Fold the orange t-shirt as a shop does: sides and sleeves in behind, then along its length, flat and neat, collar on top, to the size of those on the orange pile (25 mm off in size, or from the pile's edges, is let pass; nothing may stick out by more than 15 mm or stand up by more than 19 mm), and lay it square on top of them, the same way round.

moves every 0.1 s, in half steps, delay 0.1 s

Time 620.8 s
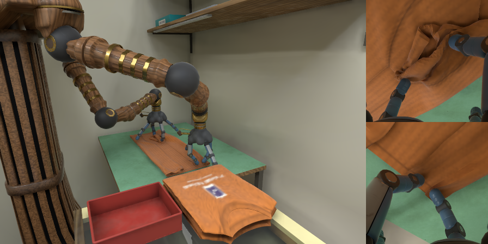C516 R517631524500600500589500546020t500481679i646500657m500520679r354500657e497517431 L452630618500600501449500586099t500559679i646500658m500441679r354500657e398572528

R483498496 L468498474
R482498494 L468500474
R482498494 L470500476
R485498494 L470500476
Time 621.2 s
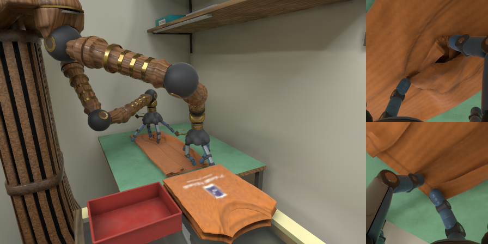C516 R514631522500600500589500546020t500481679i646500657m500520679r354500657e496517429 L446630612501600501449500586099t500559679i646500658m500441679r354500657e392573523

R485498494e499498496 L471500477e482496478
R485500494e499496496 L472500479e485494479
R486500496 L475500479e485496481
R486498496 L476500481e486498483
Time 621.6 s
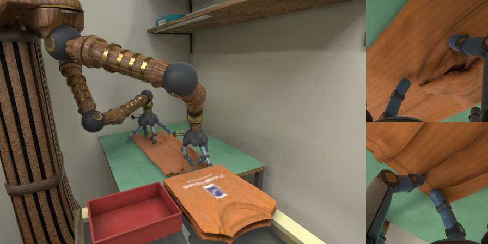C516 R511631521500600500589500546020t500481679i646500657m500520679r354500657e495517428 L440630607501600500449500586099t500559679i646500658m500441679r354500657e387572518

R487496497 L479500484e495490481
R489498496 L481500487e502484480
R493498498 L486500493e505488488
L493500498
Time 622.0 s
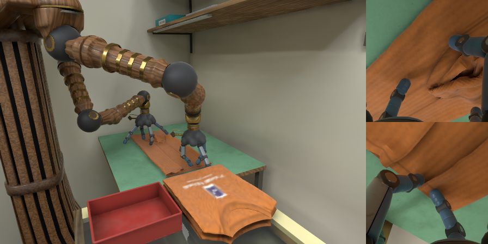C516 R509631520500600500589500546020t500481679i646500657m500520679r354500657e495517427 L436630604500600500449500586099t500559679i646500658m500441679r354500657e386570513

hold
hold
R492484499t500494500m500505500 L497484503e523484494
R485472494t500492500m500508500 L497468505e541468487
